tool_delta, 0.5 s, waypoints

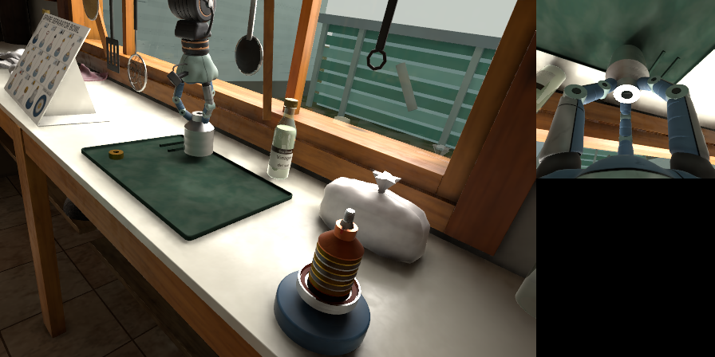R -134 229 821, 11 98 16, -63 -5 77, 32, tips 0 -22 147, 23 14 146, -20 12 146. Base. Camera 351, 7 41 91, 99 -16 0

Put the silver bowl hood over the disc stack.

R500488474500499502485t500512495i486491494m512493494 B500500500
